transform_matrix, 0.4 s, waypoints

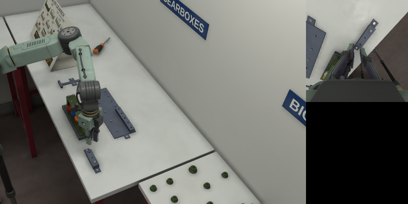R 319 -505 892, 0 1 -100, -98 -18 0, 16. Base. Camera -321 -1193 1921, 63 41 -66, 61 -79 9
matrix: 0.184 -0.983 -0.004 0.319 -0.983 -0.184 0.011 -0.505 -0.011 0.002 -1.000 0.892; gripper: 0.016
base: 0.000 0.000 0.000

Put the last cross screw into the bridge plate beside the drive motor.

matrix: 0.201 -0.980 0.001 0.285 -0.980 -0.201 0.001 -0.564 0.000 -0.002 -1.000 0.862
